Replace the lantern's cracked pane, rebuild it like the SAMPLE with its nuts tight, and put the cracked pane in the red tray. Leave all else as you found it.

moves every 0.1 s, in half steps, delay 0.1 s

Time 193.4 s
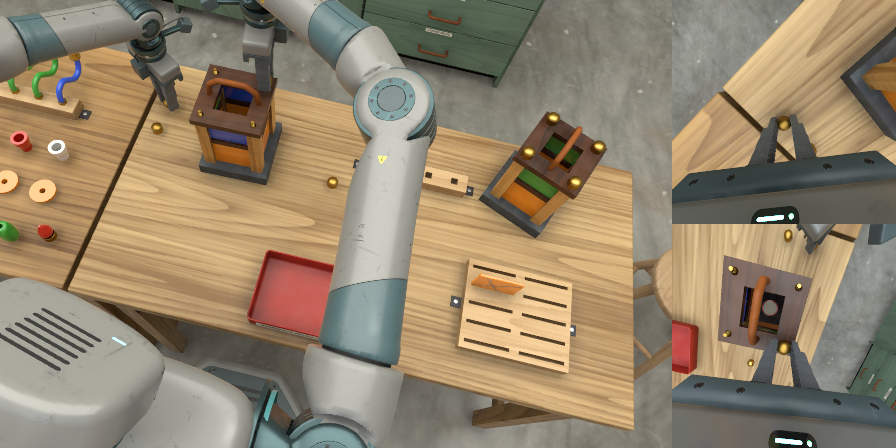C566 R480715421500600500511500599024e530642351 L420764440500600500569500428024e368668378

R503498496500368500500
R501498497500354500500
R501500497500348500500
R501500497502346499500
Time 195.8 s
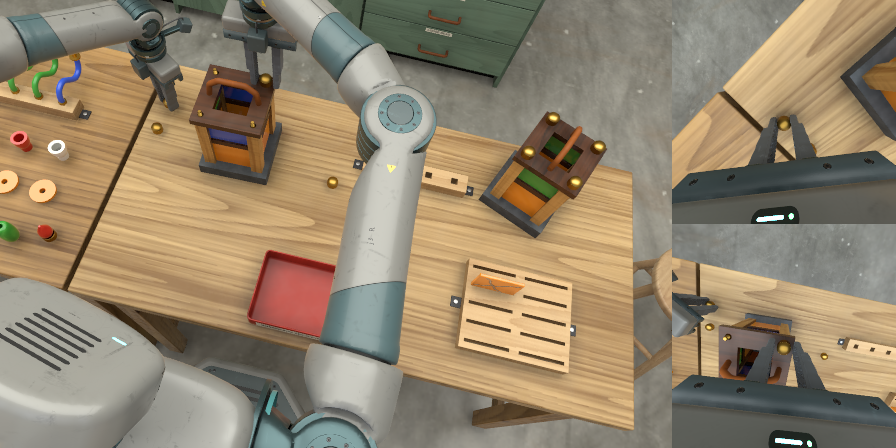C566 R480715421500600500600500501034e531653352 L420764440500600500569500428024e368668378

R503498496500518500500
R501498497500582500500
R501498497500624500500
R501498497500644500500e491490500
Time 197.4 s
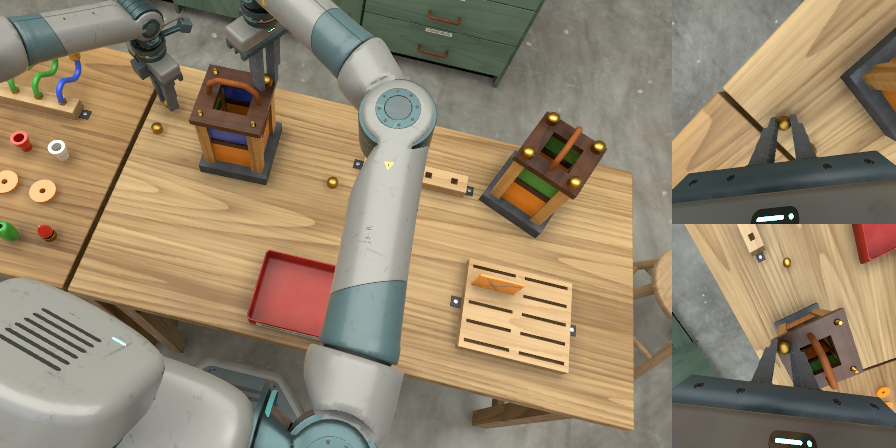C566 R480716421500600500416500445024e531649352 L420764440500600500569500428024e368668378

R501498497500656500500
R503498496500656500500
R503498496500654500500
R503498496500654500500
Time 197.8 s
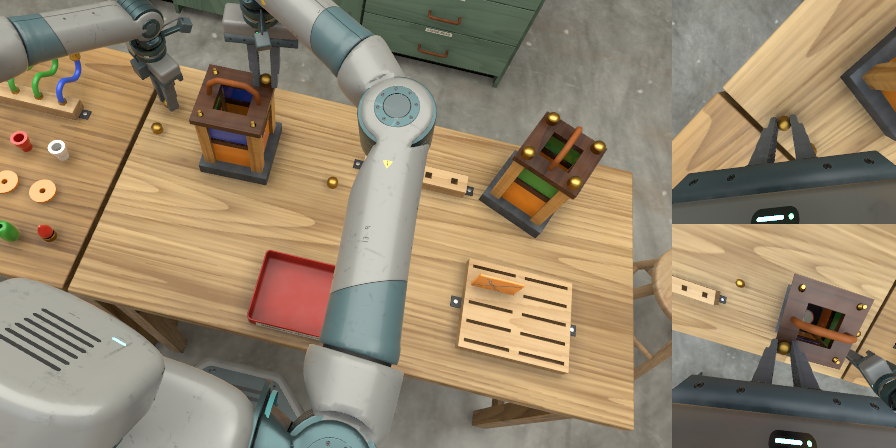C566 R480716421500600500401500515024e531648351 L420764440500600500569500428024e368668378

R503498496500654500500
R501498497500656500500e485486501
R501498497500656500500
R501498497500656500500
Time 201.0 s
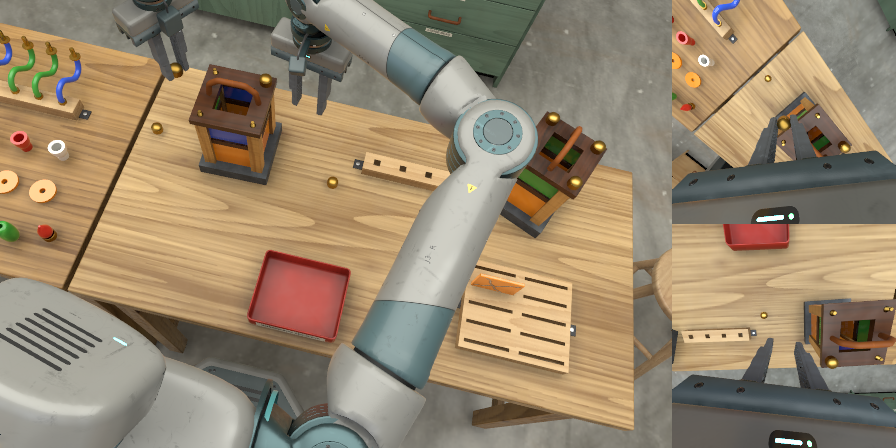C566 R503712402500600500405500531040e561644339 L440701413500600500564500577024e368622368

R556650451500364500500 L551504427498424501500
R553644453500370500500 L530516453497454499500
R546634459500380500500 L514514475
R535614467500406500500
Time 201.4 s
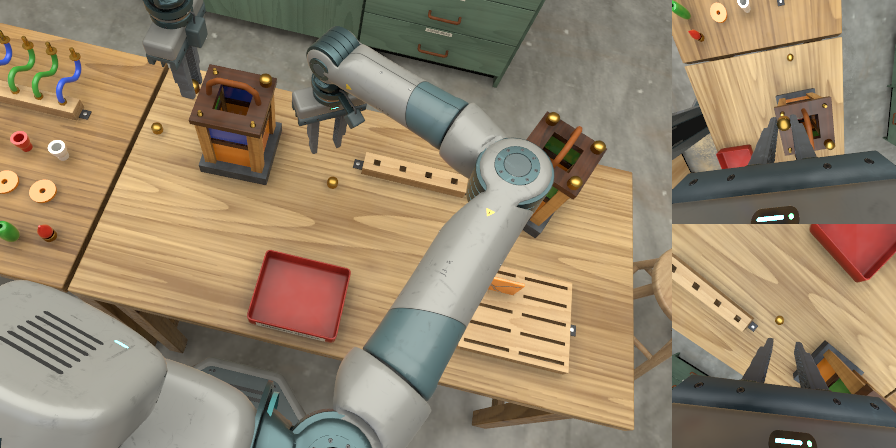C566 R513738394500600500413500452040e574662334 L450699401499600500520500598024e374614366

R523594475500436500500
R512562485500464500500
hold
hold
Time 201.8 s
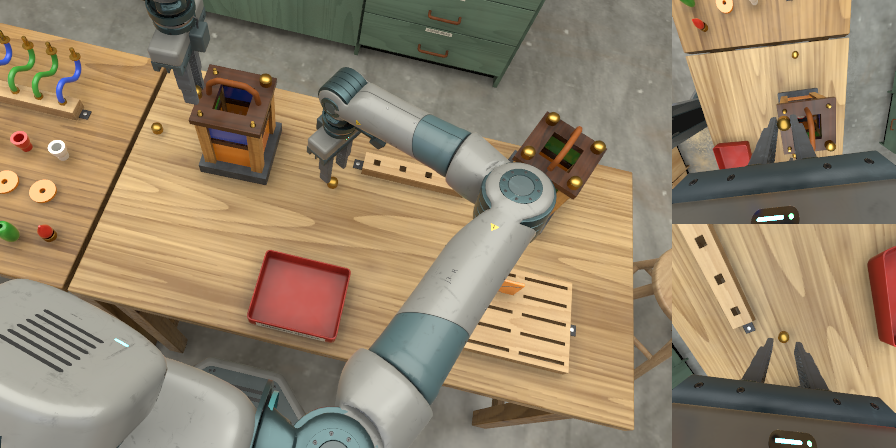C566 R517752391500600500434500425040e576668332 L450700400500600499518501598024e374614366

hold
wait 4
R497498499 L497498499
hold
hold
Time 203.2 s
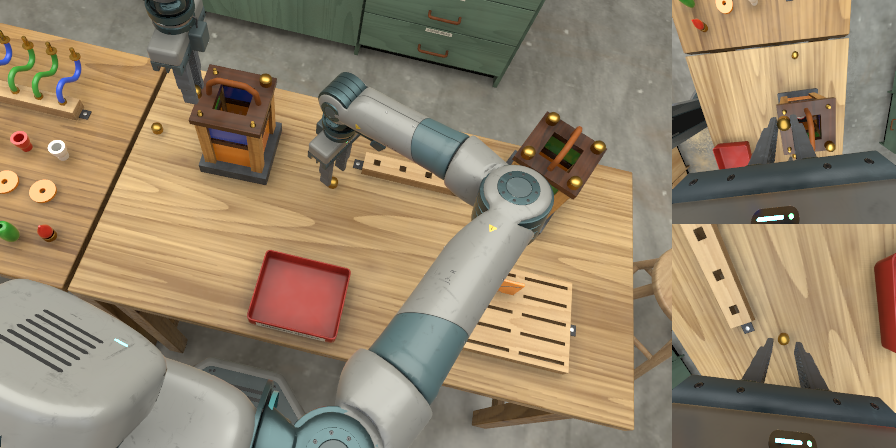C566 R517754391500600500436500423040e576669332 L450700400500600499518501598024e374614366

R503558496e493530504 L499566498
R501558497 L500562500
R501540497 L500554500
R501520497502500499460 L501544497502508499500
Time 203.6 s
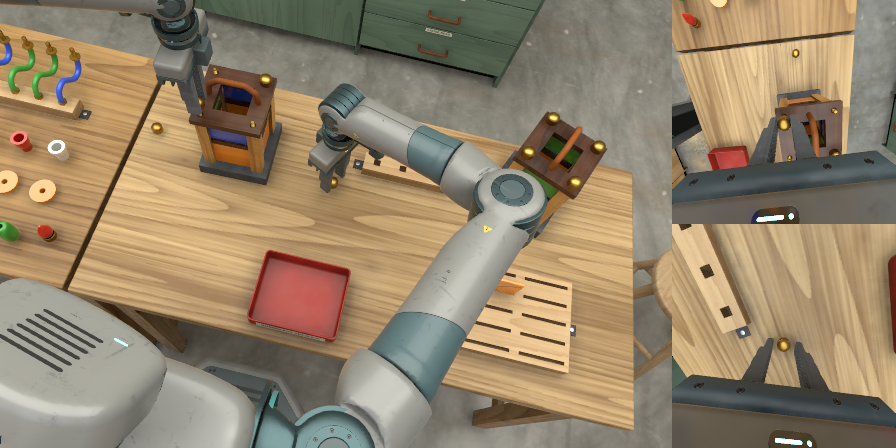C566 R517762391500600500436500423040e576672332 L450709401500600499518501598024e374618368

L500530496502546499500
L498516496502592499500e496532513
R499500498 L498506496500626500500
L499500498500644500500
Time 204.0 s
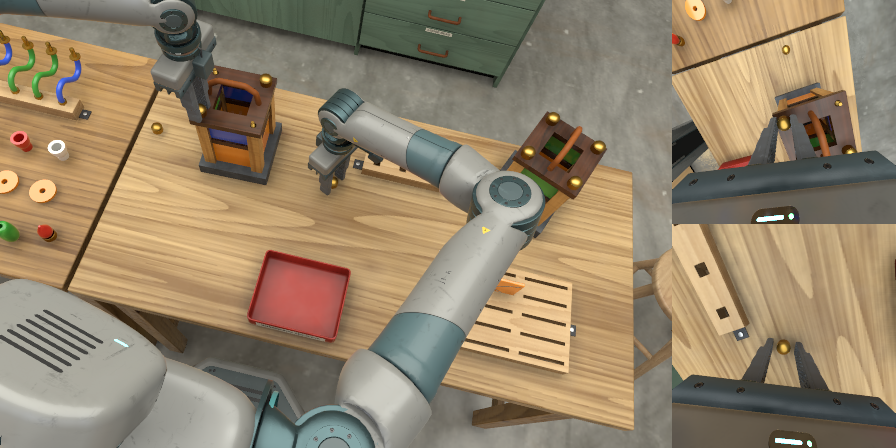C566 R517764390500600500436500423040e575674332 L450714400500600500552500585024e373623370

L499500498500650500500e492542515
L499500498500654500500
L499500498500654500500
L499500498502654499500e495534512
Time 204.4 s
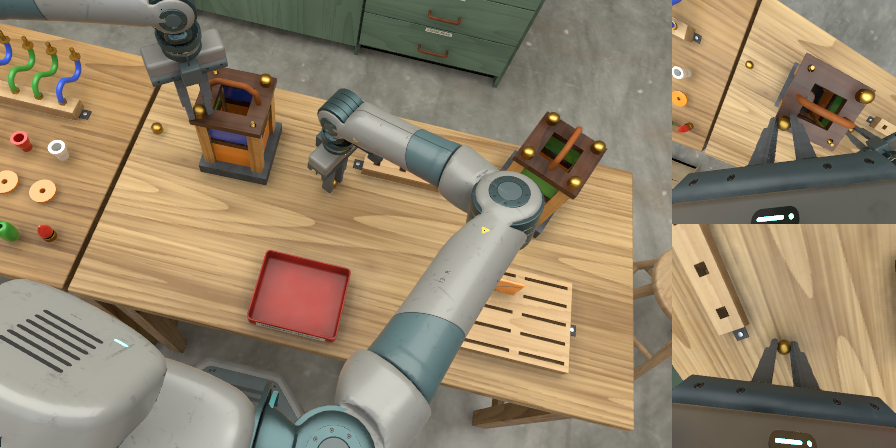C566 R517764391500600500436500423024e575674332 L450714400500600500598500520024e371629372

L499500498502654499500
L499500498502654499500
L501500497500656500500e496534511
L501500497500656500500
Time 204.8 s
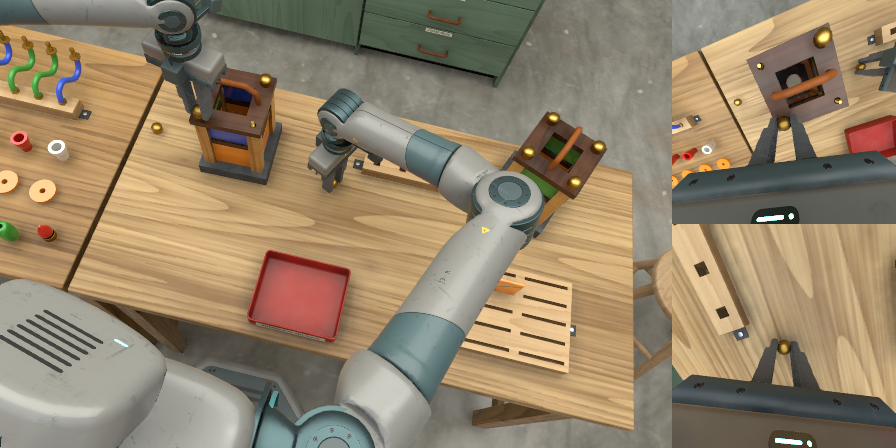C566 R517764391500600500436500423024e575674332 L450714400500600500581500441024e370634374

L501500497500656500500e500530509
L499500498500654500500
L499500498500654500500e499528507
L499500498500654500500
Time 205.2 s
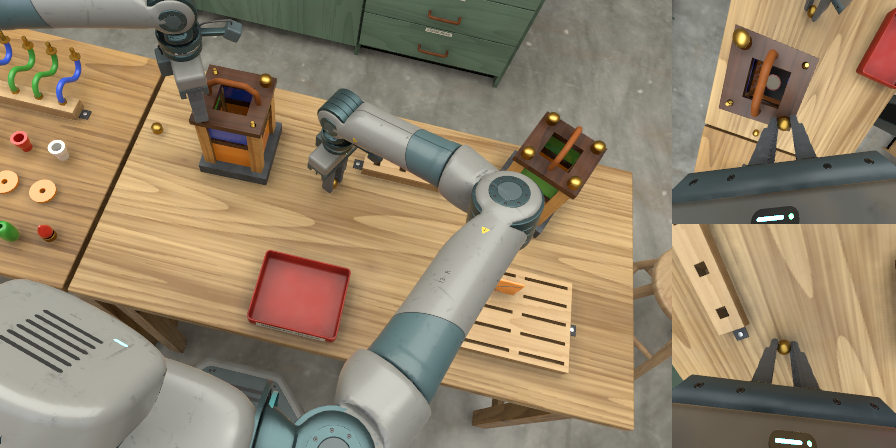C566 R517764391500600500436500423024e575674332 L450714400500600500520500402024e369637374

L499500498502654499500e499526507
L499500498502656499500
L499500498500656500500e501524506
L499500498500656500500
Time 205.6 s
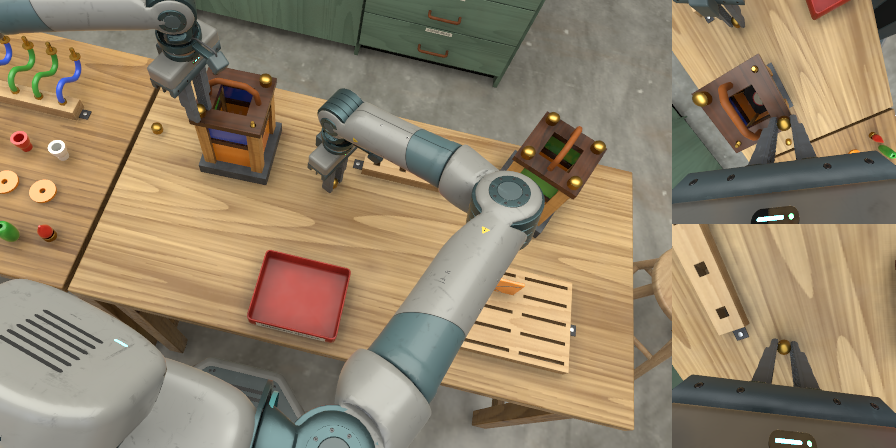C566 R517764391500600500436500423024e575674332 L450715400500600500433500426024e369642376

L499500498500654500500e500522504
L499500498500654500500
L499500498500654500500
L499500498499648498500e500522504
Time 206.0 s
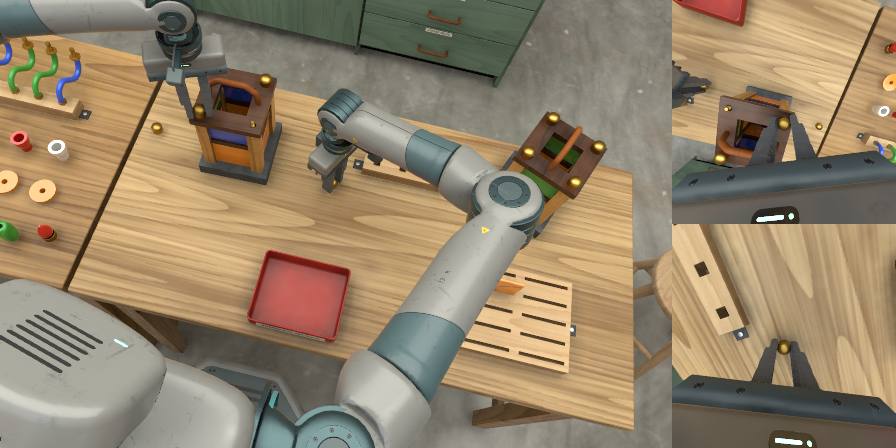C566 R517764391500600500436500423024e575674332 L450715400500600500401500490024e368644376

L499500498499608498500
L499500498500564500500
hold
hold
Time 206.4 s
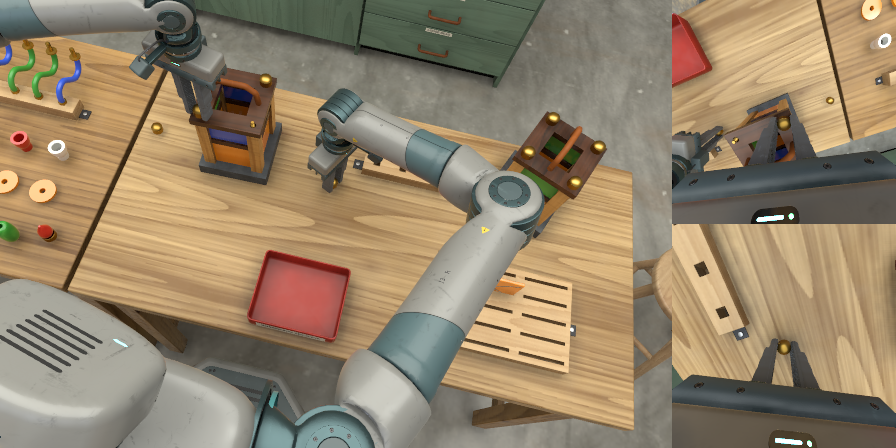C566 R517764391500600500436500423024e575674332 L450715400500600500411500545024e368646376

hold
hold
L499500498500454500510
L499500498500406500500e502494499
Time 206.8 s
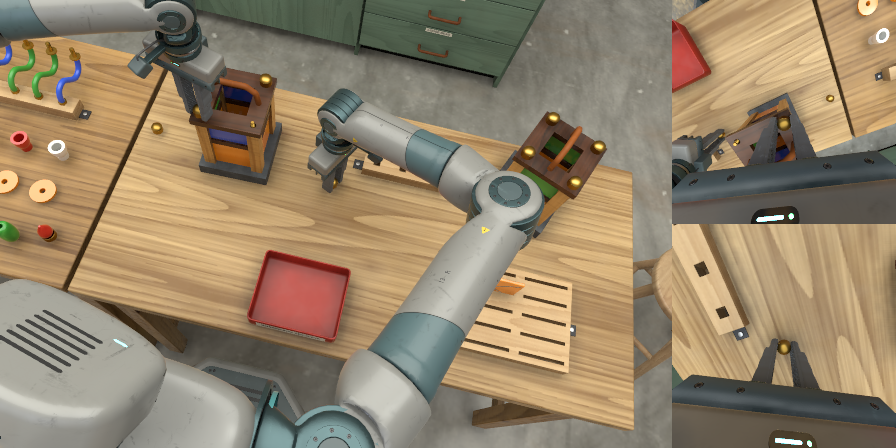C566 R517764391500600500436500423024e575674332 L450715400500600500410500543032e368646376

L499500498500368500500
L501498497502354499500e503480496
L501498497502348499500
L501498497500346500500
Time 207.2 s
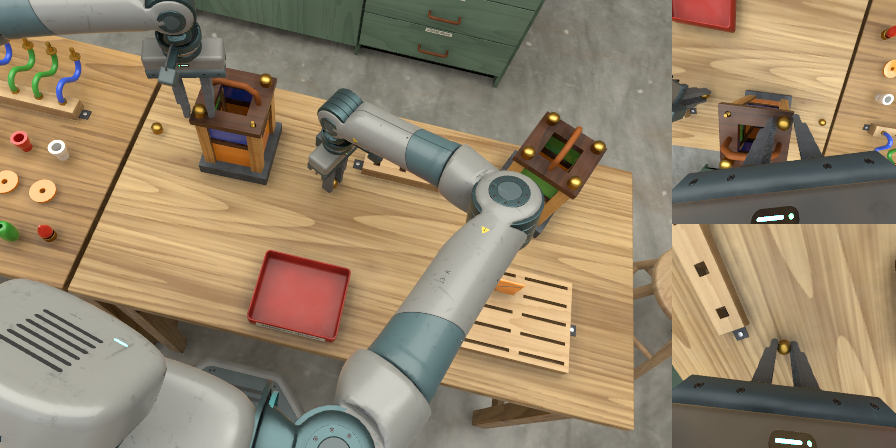C566 R517764391500600500436500423024e575674332 L450715400500600500404500471034e368644376

L499496498500346500500e505482497
L499498498500346500500
L499498498500346500500e507478496
L498498496500346500500
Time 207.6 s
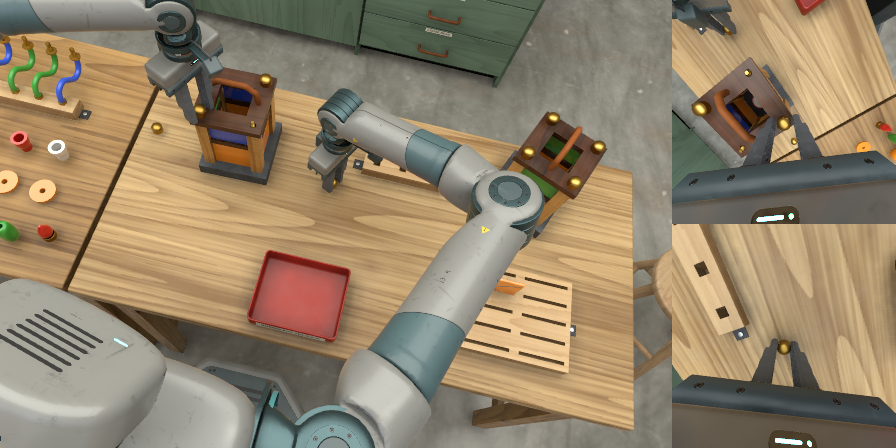C566 R517764391500600500436500423024e575674332 L450715400500600500457500410034e368641375

L501498497500344500500e509476495
L499498498500344500500
L499498498500344500500
L499498498500346500500e512478496
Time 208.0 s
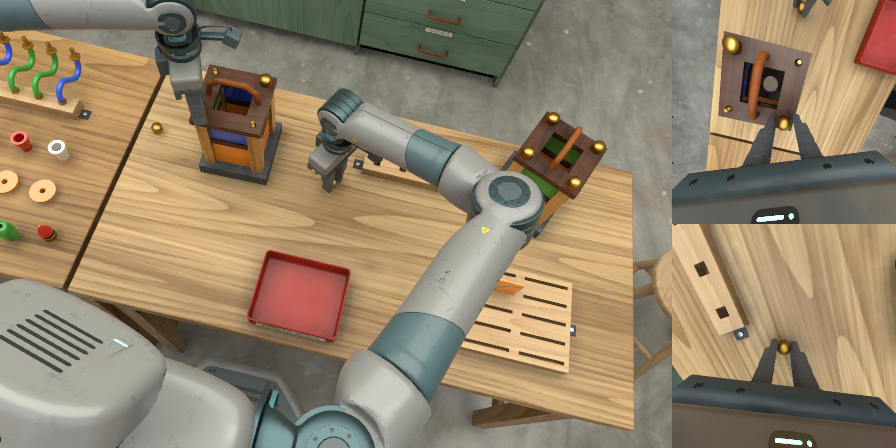C566 R517764391500600500436500423024e575674332 L450715400500600500539500408034e369637374

L501498497500346500500
L501498497500346500500e512470494
L501498497500346500500
L499498498500346500500
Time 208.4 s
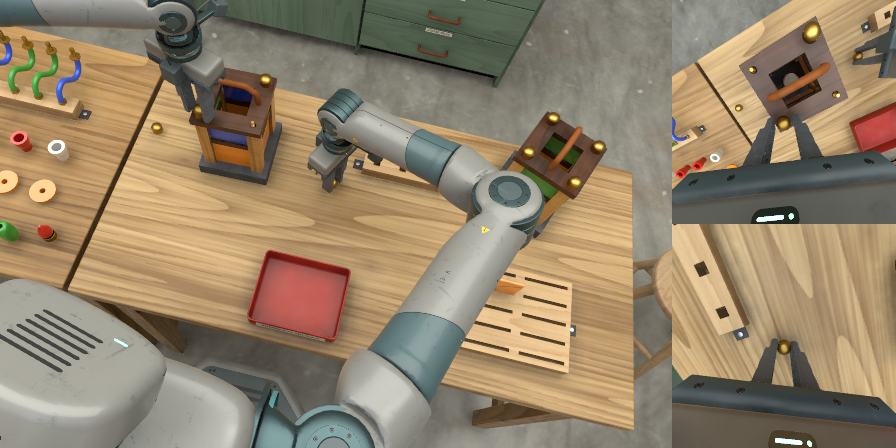C566 R517764391500600500436500423024e575674332 L450715400500600500590500457034e370634374

L499496498500344500500e512472492
L499498498500344500500
L499498498500344500500e515466490
L499498498500346500500
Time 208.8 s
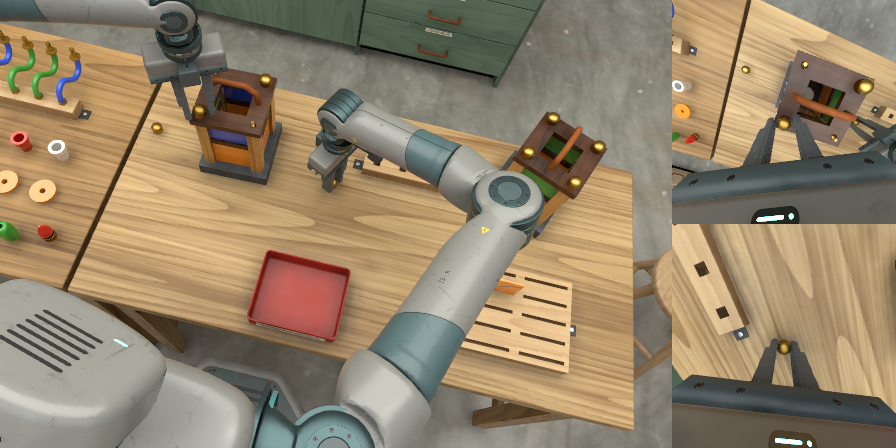C566 R517764391500600500436500423024e575674332 L450715400500600500592500538034e371629372

L499496498500346500500
L498498496500354500500e517468489
L498498496502392499500
L499498498502444499466
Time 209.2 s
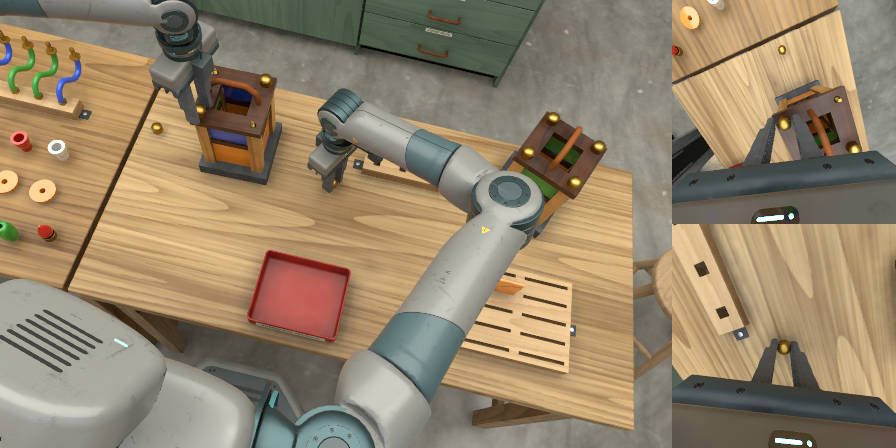C566 R517764391500600500436500423024e575674332 L450715400500600500529500596034e374622370

L501498497500518500500
L499498498500582500500
L499498498500624500500e491536513
L499498498500644500500
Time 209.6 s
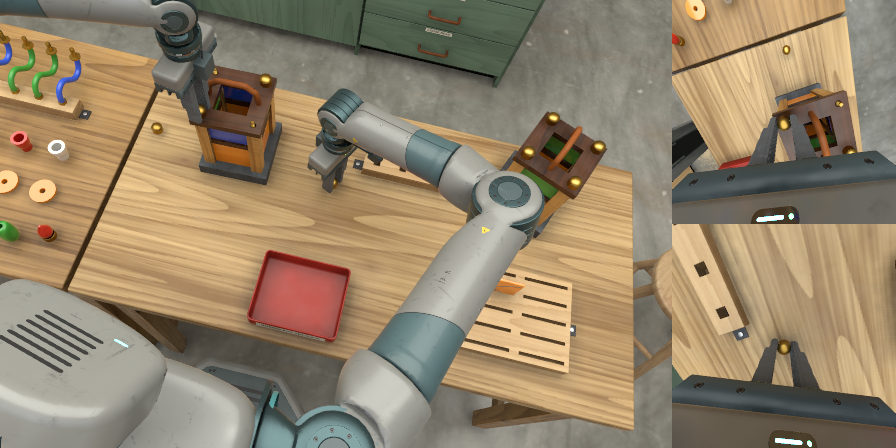C566 R517764391500600500436500423024e575674332 L450715400500600500544500590024e374623370

L499498498500652500500e491538513
L499498498500654500500
L499498498500654500500e493536513
L499498498500654500500
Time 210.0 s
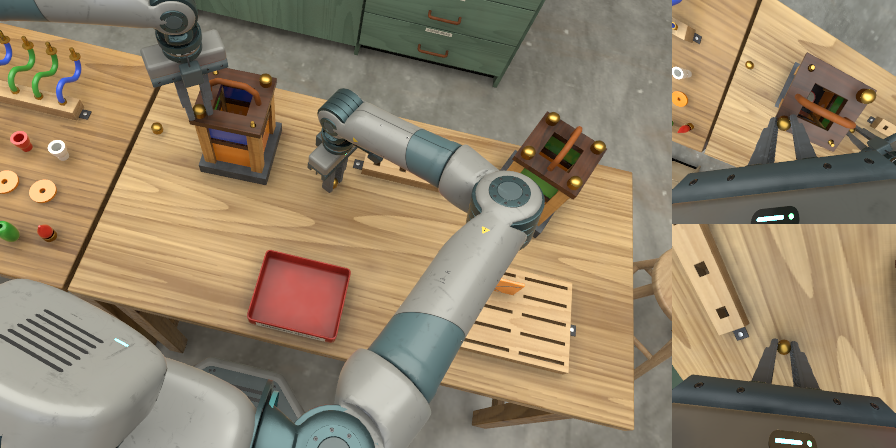C566 R517764391500600500436500423024e575674332 L450715400500600500598500520024e371630372

L499498498500654500500e496532511
L501498497500654500500
L501498497500656500500
L499498498500656500500e498534510
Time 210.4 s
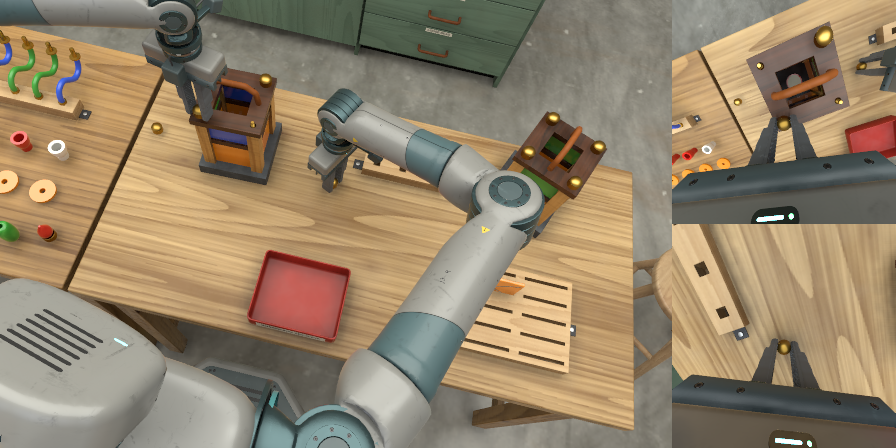C566 R517764391500600500436500423024e575674332 L450715400500600500586500450024e370633373

L499498498500656500500
L499498498499654498500e496526506
L499498498500654500500
L501498497500654500500
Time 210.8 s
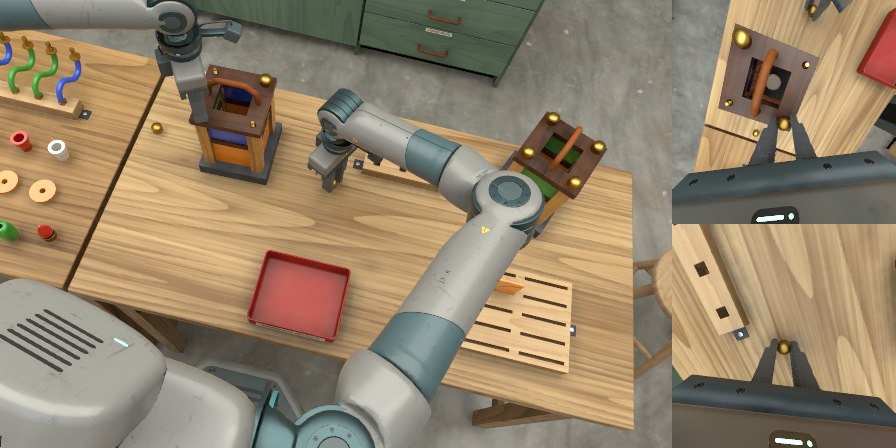C566 R517764391500600500436500423024e575674332 L450715400500600500510500400024e369639375

L500498496500656500500e501524506
L498498496500656500500
L499498498500656500500
L499498498500654500500e501526506
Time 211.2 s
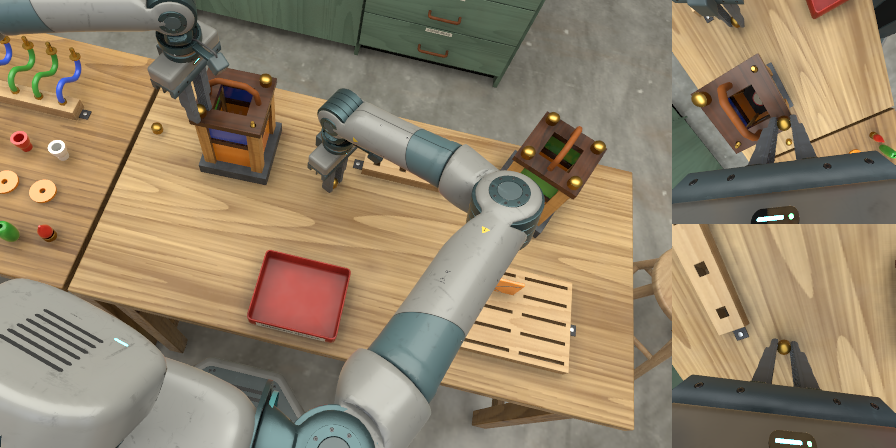C566 R517764391500600500436500423024e575674332 L450715400500600500441500420024e369641375

L499498498500654500500
L499498498500654500500e502516504
L499498498500654500500
L499498498500648500500
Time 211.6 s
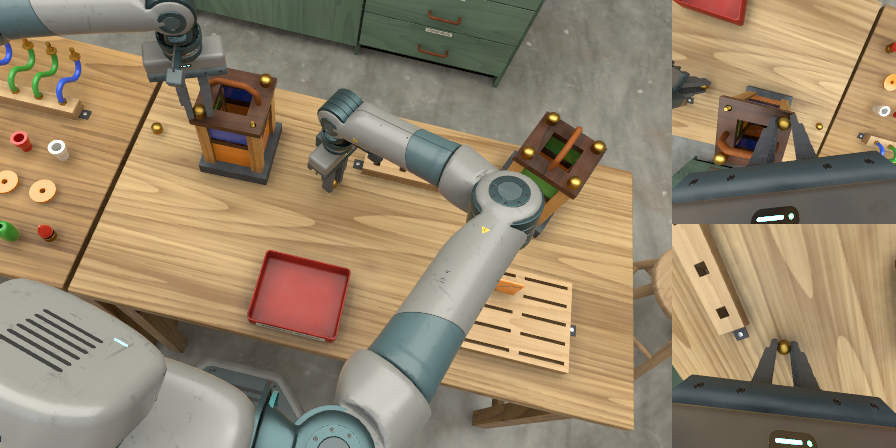C566 R517764391500600500436500423024e575674332 L450715400500600500400500500024e368645376

L499498498500608500500
L499498498500564500500
hold
hold
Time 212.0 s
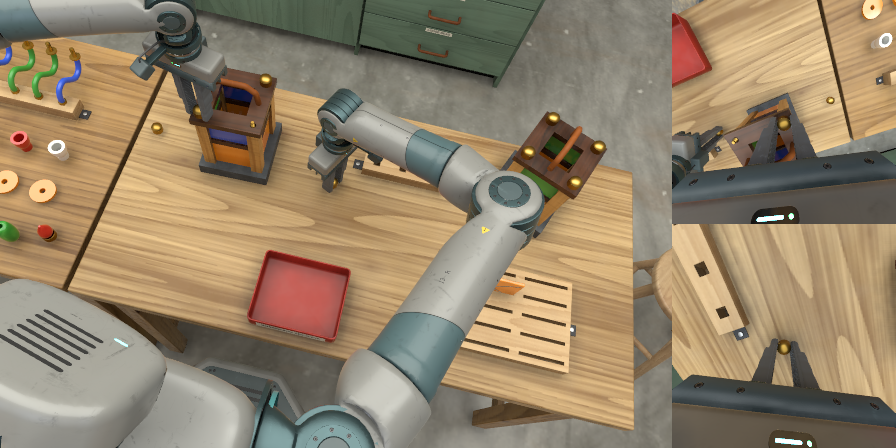C566 R517764391500600500436500423024e575674332 L450715400500600500410500544024e368647376

hold
hold
L501498497500454500510e504492500
L501498497500408500500
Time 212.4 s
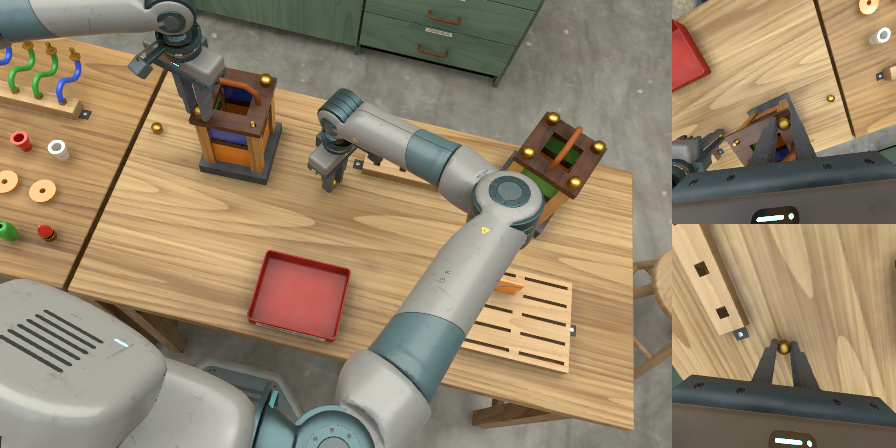C566 R517764391500600500436500423024e575674332 L450715400500600500411500546024e368648377

L499498498500370500500e505480497
L498498496500354500500
L499498498500348500500
L498498496500346500500e508482498
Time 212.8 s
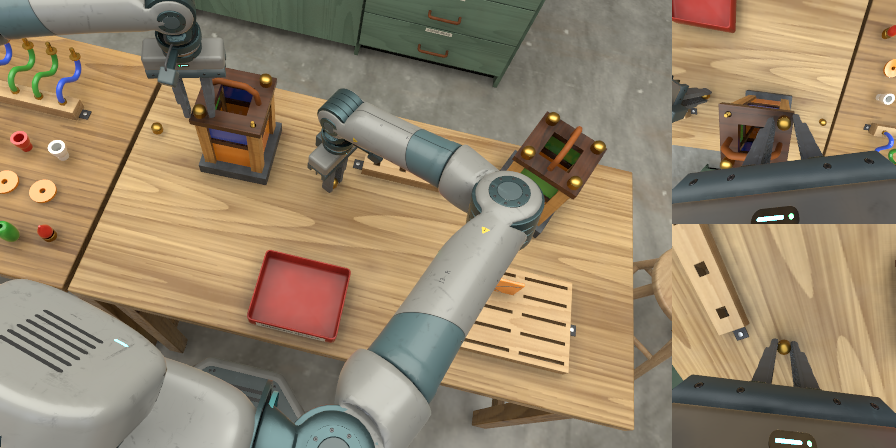C566 R517764391500600500436500423024e575674332 L450715400500600500404500471034e368644376

L499498498500346500500
L501498497500346500500
L501498497500344500500e508482498
L499498498500344500500
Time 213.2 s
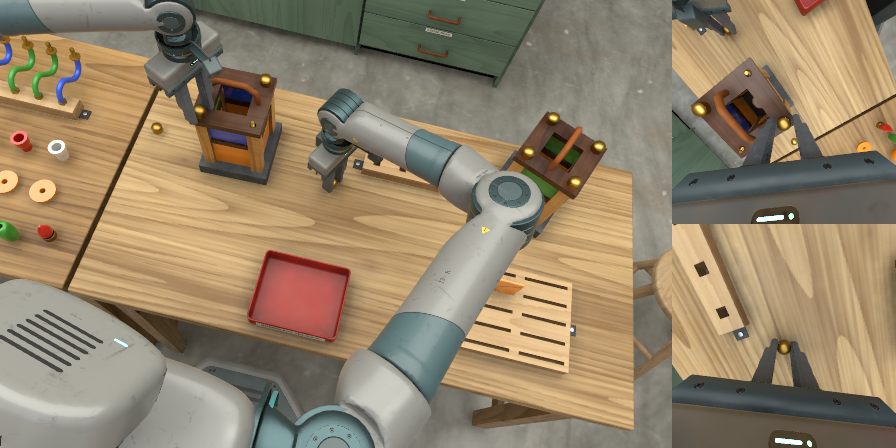C566 R517764391500600500436500423024e575674332 L450715400500600500457500410034e368641375

L499498498500344500500e509474495
L498498496500346500500
L499498498500346500500
L501498497500346500500e511474495
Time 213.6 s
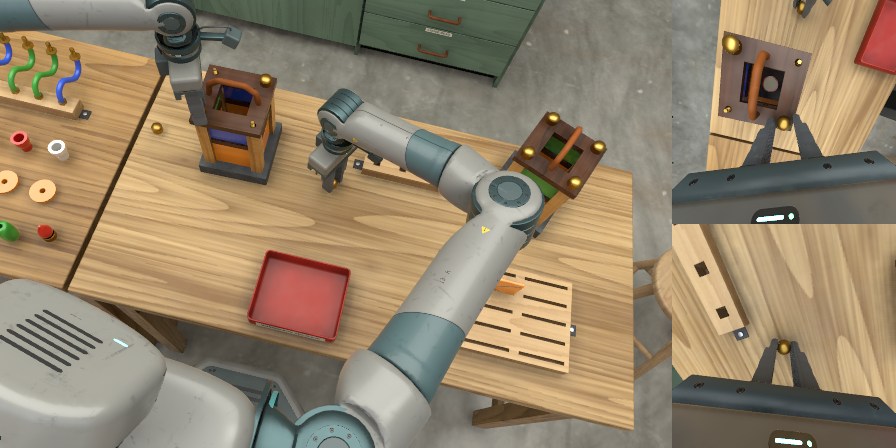C566 R517764391500600500436500423024e575674332 L450715400500600500538500408034e369637374

L499498498498344501500
L499498498500344500500
L499498498500346500500e512474494
L498498496500346500500
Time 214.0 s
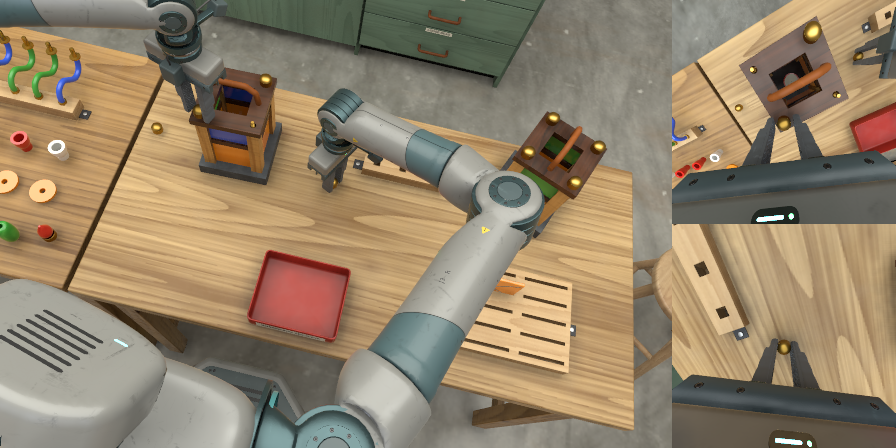C566 R517764391500600500436500423024e575674332 L450715400500600500590500457034e370634374

L499496498500346500500
L501498497500344500500e514472493
L501498497500344500500
L501498497500346500500e518466491
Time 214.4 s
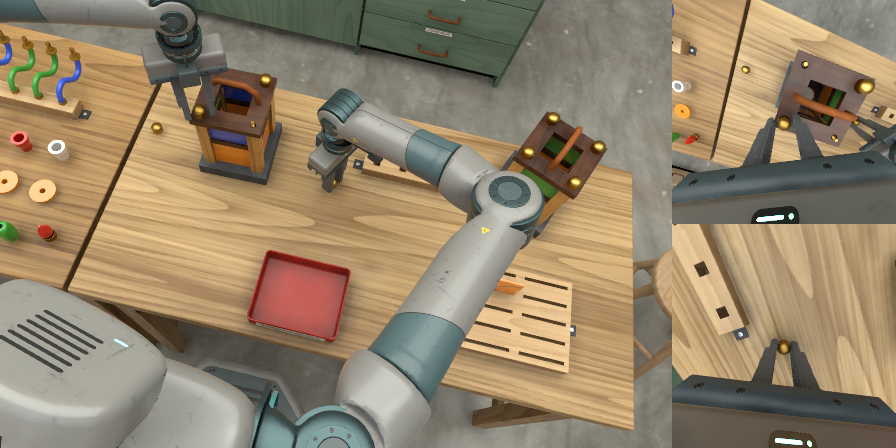C566 R517764391500600500436500423024e575674332 L450715400500600500588500548034e372628372

L499498498500346500500
L499498498500354500500
L499498498500392500500
L499498498502444499466
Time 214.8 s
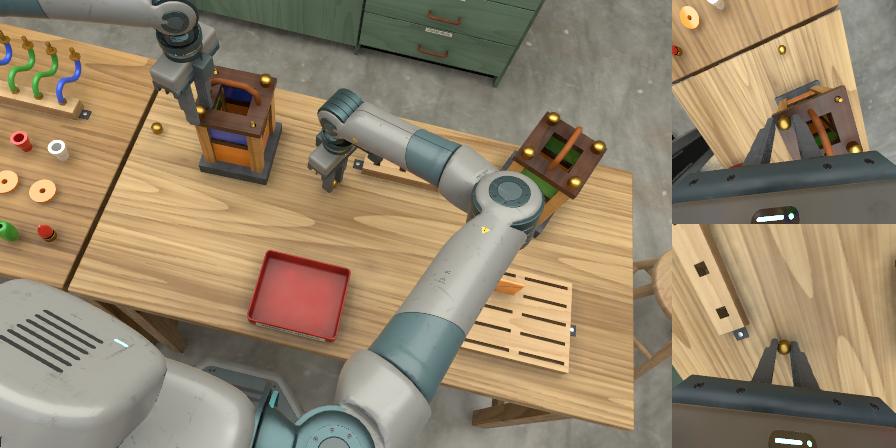C566 R517764391500600500436500423024e575674332 L450715400500600500536501593034e374624371

L498498496502518499500e501504502
L498498496500582500500
L499498498500624500500
L499498498500644500500e491538513
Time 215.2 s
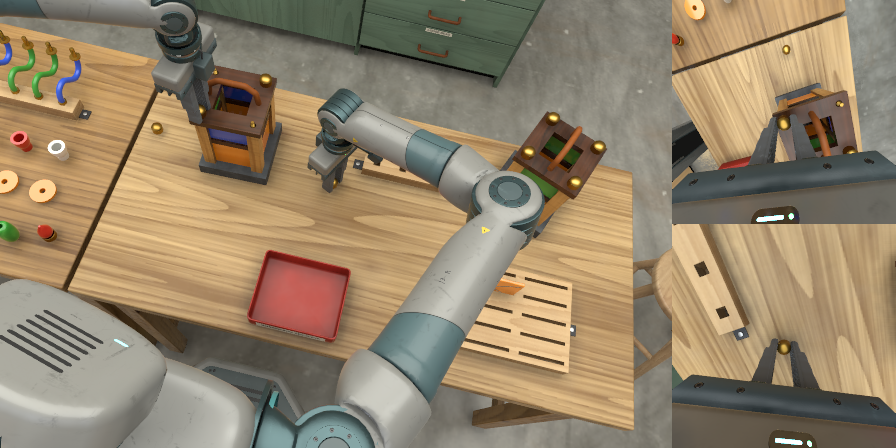C566 R517764391500600500436500423024e575674332 L450715400500600500552500585024e373625371

L499498498500652500500
L499498498500654500500e493536513
L499498498500654500500
L499498498500654500500e495534512
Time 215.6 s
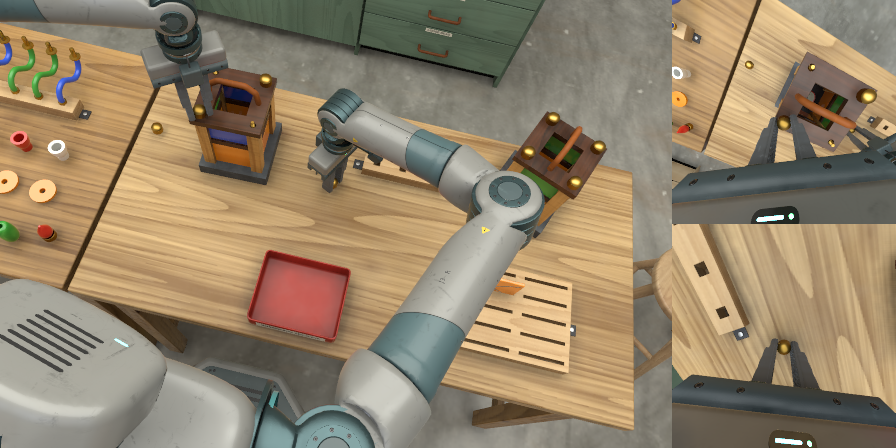C566 R517764391500600500436500423024e575674332 L450715400500600500598500520024e371630372

L499498498500654500500
L499498498500654500500e496532509
L499498498500656500500
L499498498500656500500e497530508
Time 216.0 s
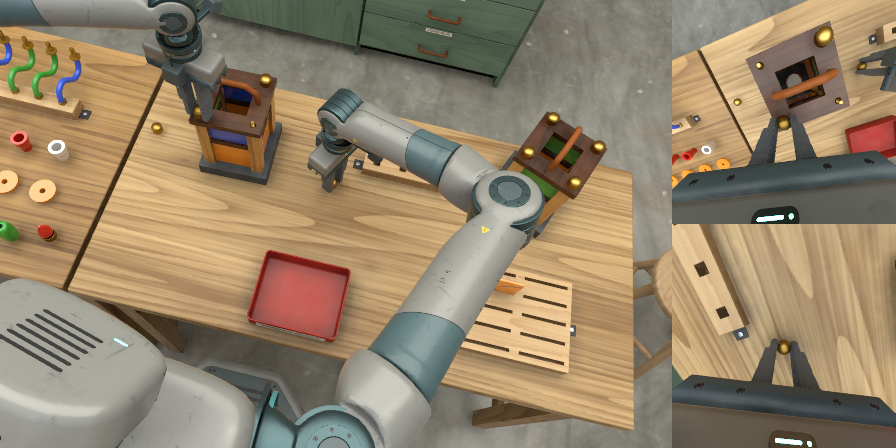C566 R517764391500600500436500423024e575674332 L450715400500600500586500450024e370634374

L499498498500656500500
L501498497500654500500e499526507
L501498497500654500500
L501498497500654500500e498522505
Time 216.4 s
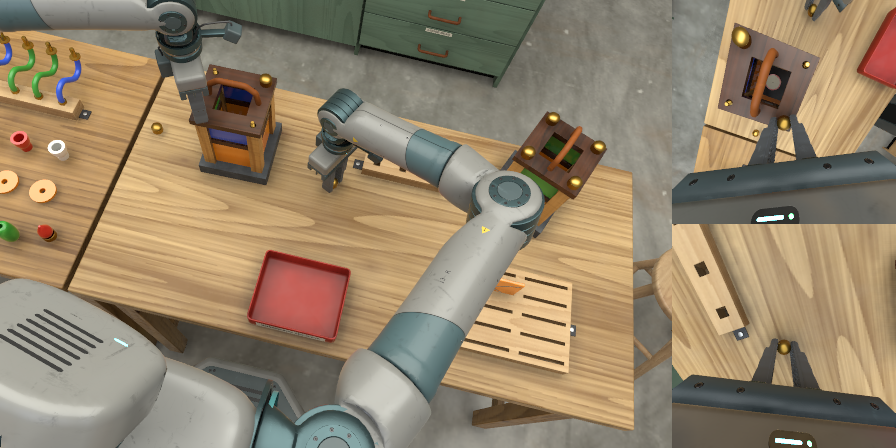C566 R517764391500600500436500423024e575674332 L450715400500600500520500402024e369638375

L501498497500656500500
L499498498499656498500
L499498498499656498500e498526505
L499498498499654498500
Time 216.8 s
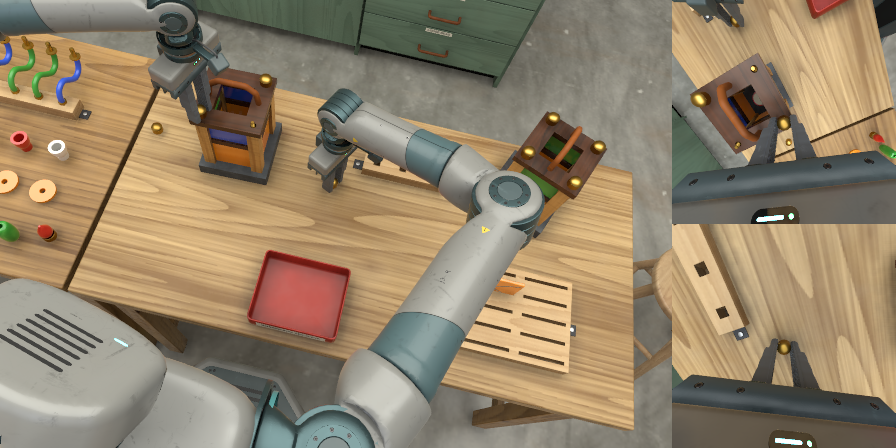C566 R517764391500600500436500423024e575674332 L450715400500600500432500426024e369643376

L498498496500654500500
L500498496500654500500e500522504
L500498496500654500500
L499498498500648500500e502516504
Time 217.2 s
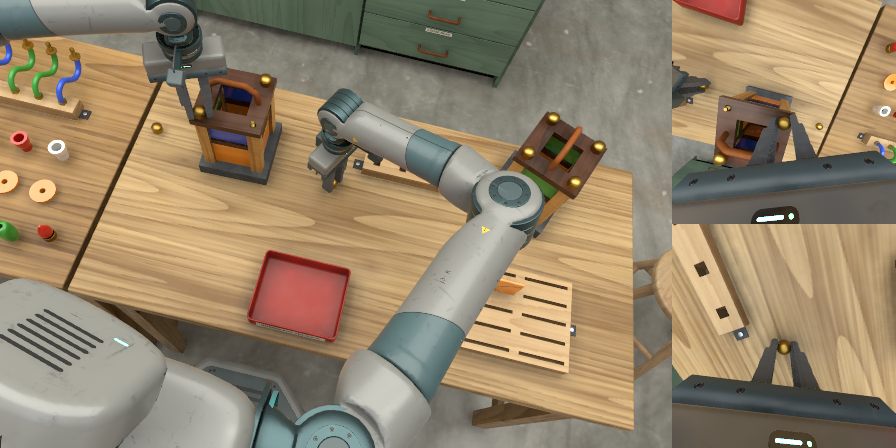C566 R517764391500600500436500423024e575674332 L450715400500600500401500490024e368645376

L499498498500608500500
L499498498500564500500
hold
hold
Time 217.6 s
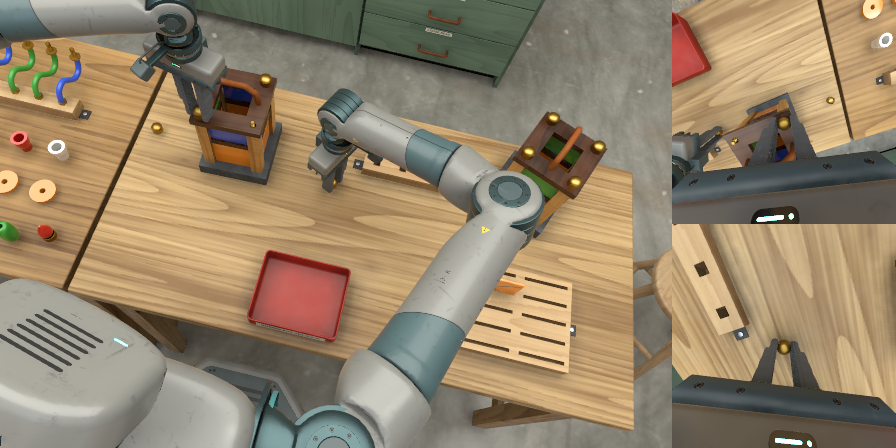C566 R517764391500600500436500423024e575674332 L450715400500600500410500544024e368647376

hold
hold
L499498498500454500510
L499498498500408500500e504494500
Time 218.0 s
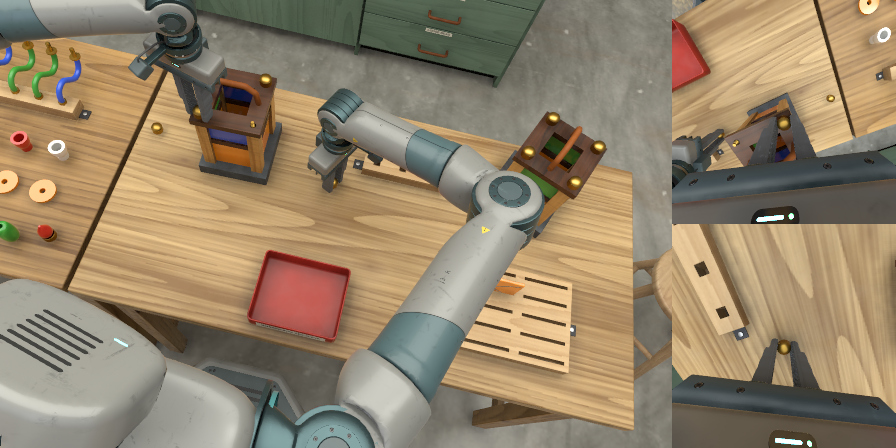C566 R517764391500600500436500423024e575674332 L450715400500600500410500543034e368647376

L499498498500370500500
L499498498500354500500e504486498
L501498497500348500500
L501498497500346500500e505480497
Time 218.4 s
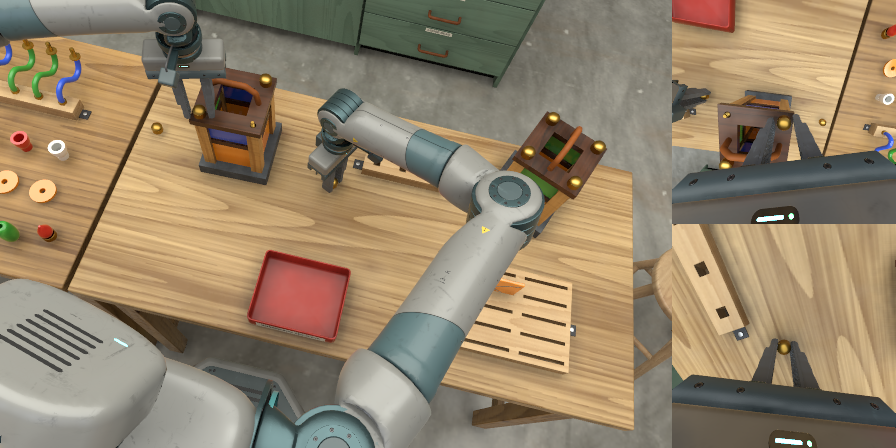C566 R517764391500600500436500423024e575674332 L450715400500600500402500482034e368646376

L500498496500346500500
L499496498500344500500
L499498498500344500500e507480496
L499498498500344500500
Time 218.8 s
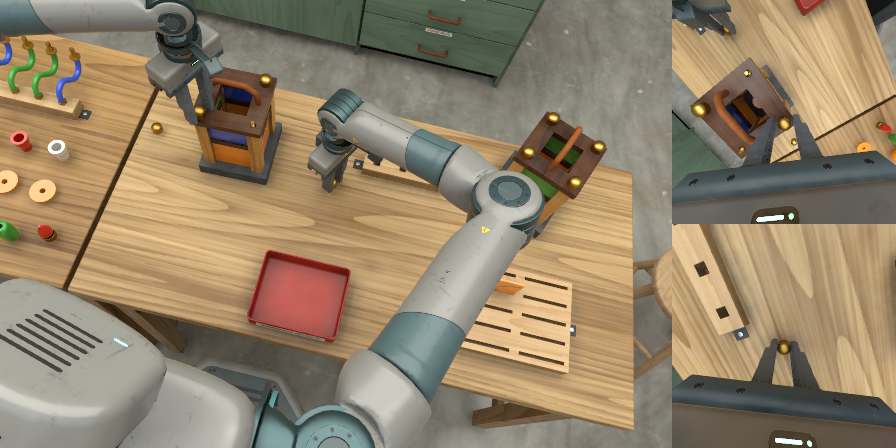C566 R517764391500600500436500423024e575674332 L450715400500600500448500415034e368643376

L499498498500346500500
L501496497500346500500e509476495
L498498496500346500500
L499498498500346500500
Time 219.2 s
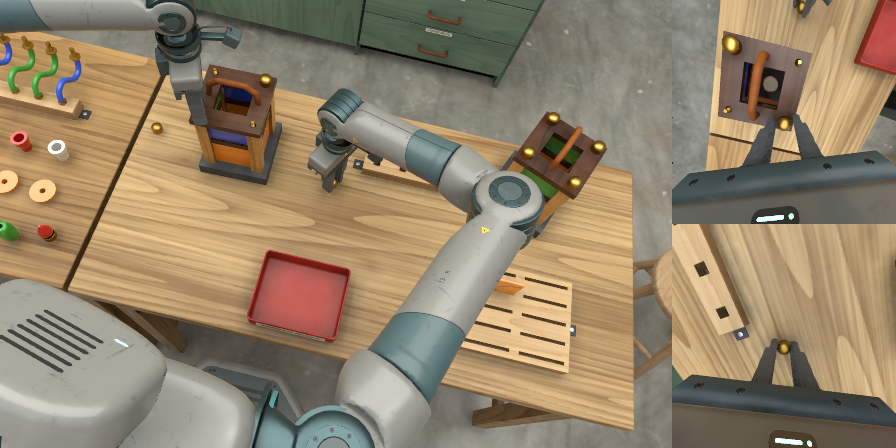C566 R517764391500600500436500423024e575674332 L450715400500600500538500408034e369638374

L498498496500346500500e512476496
L501498497500346500500
L501498497500344500500e515470495
L501498497500344500500
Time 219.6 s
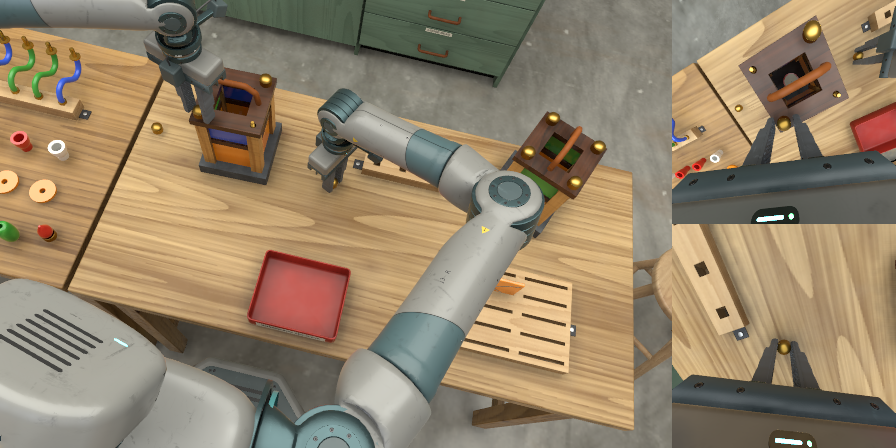C566 R517764391500600500436500423024e575674332 L450715400500600500590500457034e370635374

L499498498500344500500
L497498499500346500500e514472493
L499498498500346500500
L499498498500346500500e517464489
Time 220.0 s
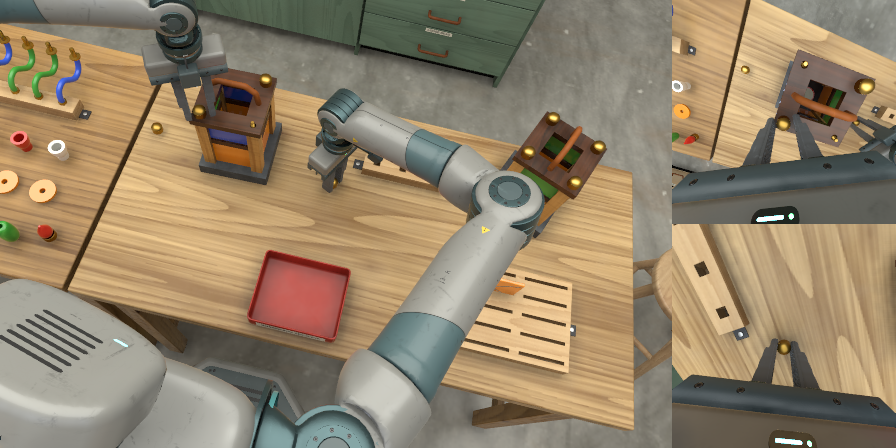C566 R517764391500600500436500423024e575674332 L450715400500600500592500538034e371630373

L501498497500346500500
L499498498500352500500
L498498496500390500500
L499498498502444499466
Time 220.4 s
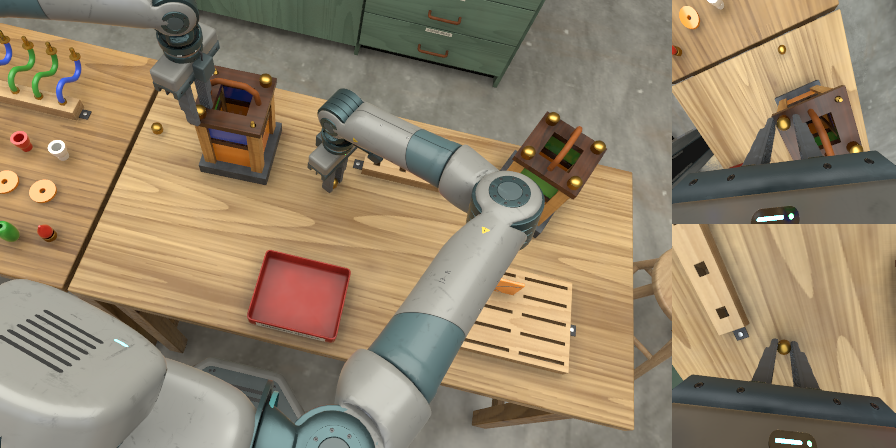C566 R517764391500600500436500423024e575674332 L450715400500600500536500593034e373624371

L498498496500520500500
L499498498500582500500e496522509
L499498498500624500500
L499498498500644500500
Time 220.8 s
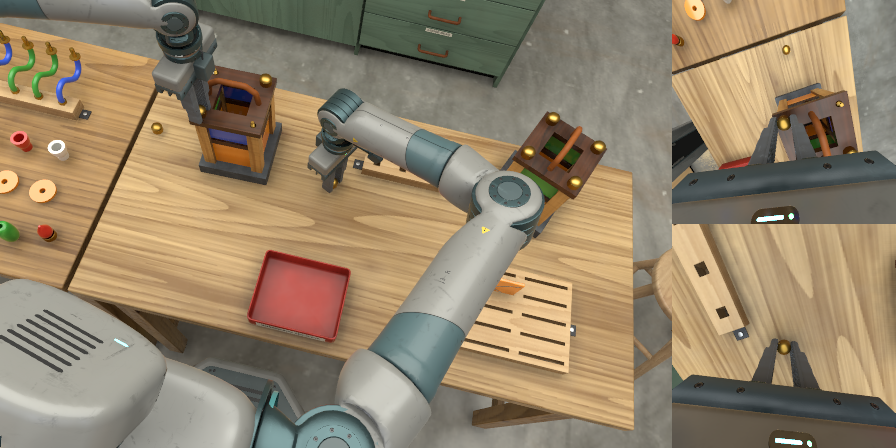C566 R517764391500600500436500423024e575674332 L450715400500600500552500585024e373625371

L499498498500652500500e491538513
L499498498500654500500
L499498498500654500500e494534510
L499498498500654500500
